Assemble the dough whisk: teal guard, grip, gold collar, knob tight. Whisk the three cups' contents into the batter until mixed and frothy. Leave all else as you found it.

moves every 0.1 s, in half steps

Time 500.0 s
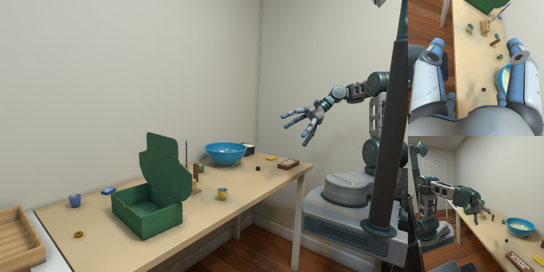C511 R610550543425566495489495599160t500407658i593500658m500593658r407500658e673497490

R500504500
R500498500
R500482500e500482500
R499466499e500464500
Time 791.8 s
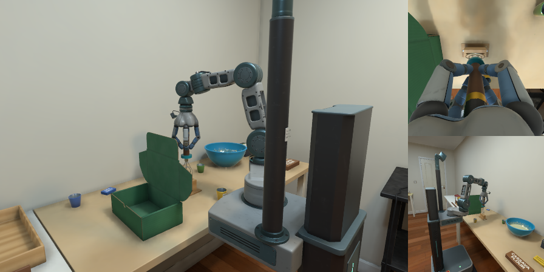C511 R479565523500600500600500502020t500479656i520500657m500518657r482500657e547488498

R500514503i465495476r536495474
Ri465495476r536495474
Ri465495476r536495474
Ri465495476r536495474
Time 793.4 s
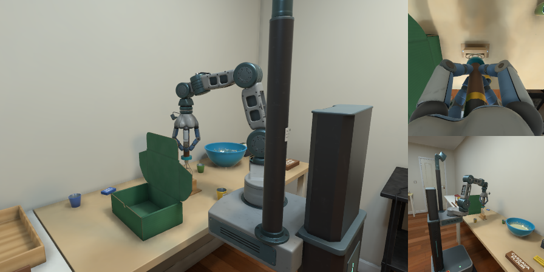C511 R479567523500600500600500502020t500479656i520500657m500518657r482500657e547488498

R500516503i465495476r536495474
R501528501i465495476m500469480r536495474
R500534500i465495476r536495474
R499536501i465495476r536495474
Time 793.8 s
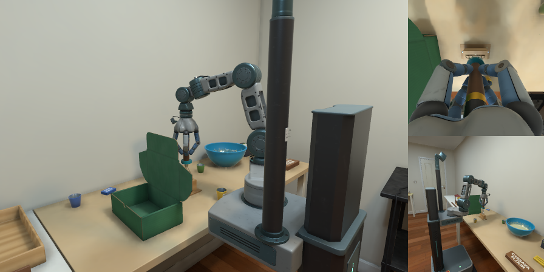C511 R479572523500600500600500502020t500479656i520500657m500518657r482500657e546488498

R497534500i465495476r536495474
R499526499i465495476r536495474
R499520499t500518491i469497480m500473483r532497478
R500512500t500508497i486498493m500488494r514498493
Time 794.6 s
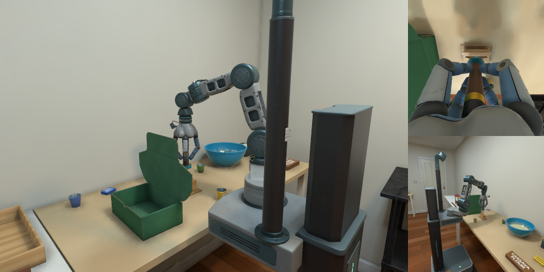C511 R478577522500600500600500502028t500474656i524500657m500522657r478500657e544489499

Rt500492501m500512500
Rt500496501m500508500
Rr497500500
hold
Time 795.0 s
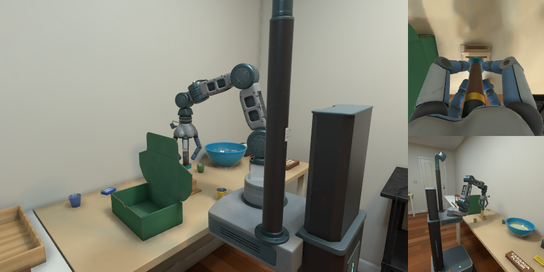C511 R478577522500600500600500502044t500468657i531500657m500531657r469500657e544489499

hold
R500480503t500490500i510500500m500510500r490500500
R500456503t500482500i518500500m500518500r482500500
R502442504
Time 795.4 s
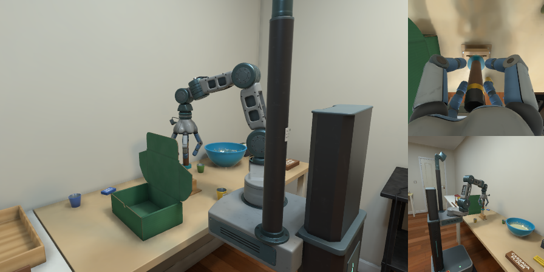C511 R478571522500600500600500502068t500456658i543500657m500543657r457500658e546489498

R503438503i510500500
R500436503
R500436503
R502436504
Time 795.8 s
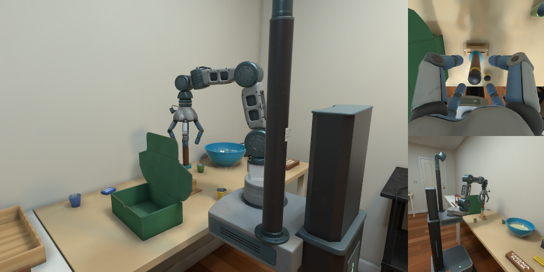C511 R478557522500600500600500502079t500451657i549500657m500549657r451500658e548487497

R500434506499500501500
R499436507505494507500
R499442518511496515500
R503452544518502525500
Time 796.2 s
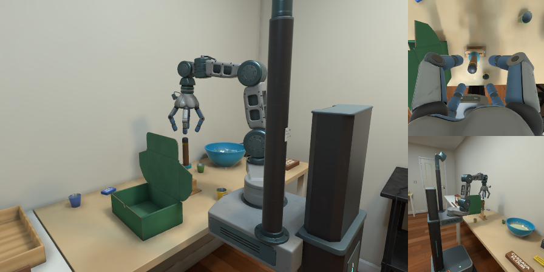C511 R479542526493600507600507497079t500451657i549500657m500549657r451500658e551487495

R503470571523500529500
R502484599530504530500
R500490616535510527500
R498492615535512518500
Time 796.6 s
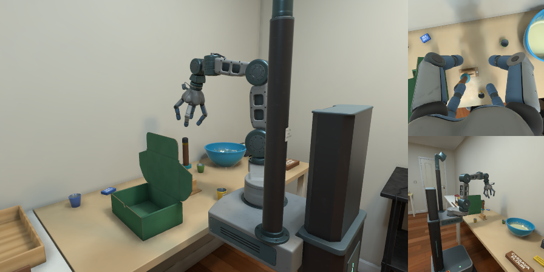C511 R480536548476593529596528490080t500451657i549500657m500549657r451500658e558486492

R495494604530510511500
R492500580520506508500
R497502557513504504500
R500506533507502501500
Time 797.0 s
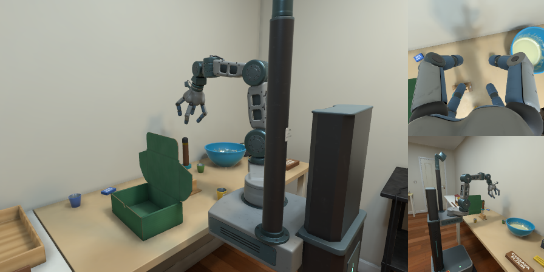C511 R480535562474587541594533489080t500451657i549500657m500549657r451500658e556486494

R499506516
hold
hold
hold
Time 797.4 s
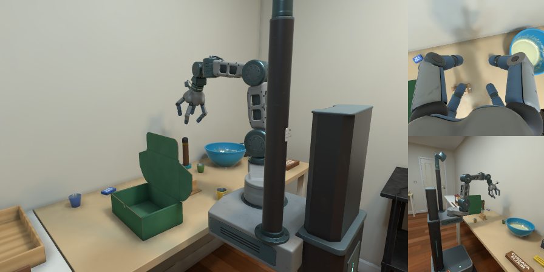C511 R480535563474587542594533489080t500451657i549500657m500549657r451500658e556486494

hold
R500506506
hold
R499506507
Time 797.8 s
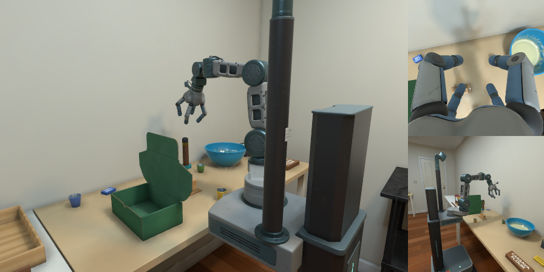C511 R480535562474587542594533489080t500451657i549500657m500549657r451500658e556486494

hold
R500506506
hold
hold
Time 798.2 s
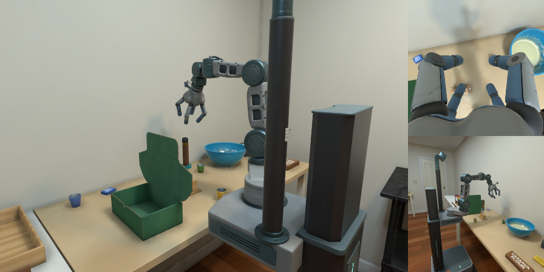C511 R479535562474587542594533489080t500451657i549500657m500549657r451500658e555486494

hold
hold
hold
hold
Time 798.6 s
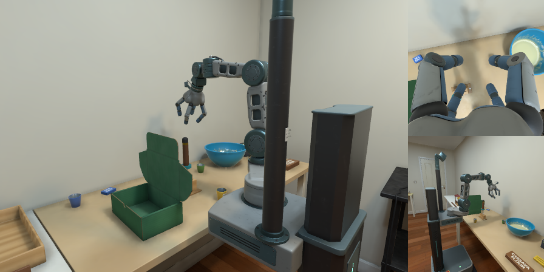C511 R479535563474587542594533489080t500451657i549500657m500549657r451500658e555486494

hold
hold
hold
hold
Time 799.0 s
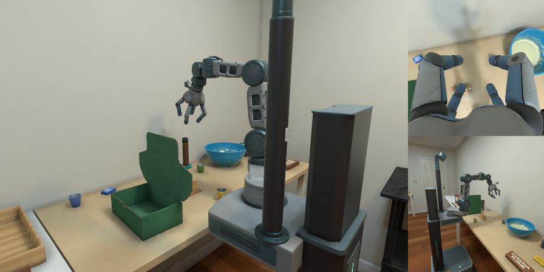C511 R479535563474587542594533489080t500451657i549500657m500549657r451500658e555486494

hold
hold
hold
hold
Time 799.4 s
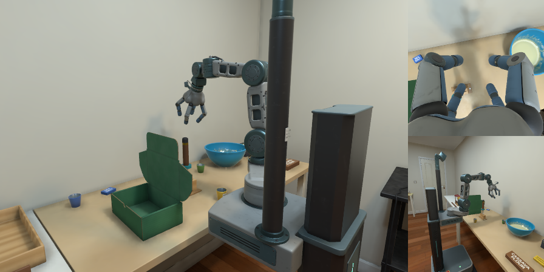C511 R479535563474587542594533489080t500451657i549500657m500549657r451500658e555486494

done
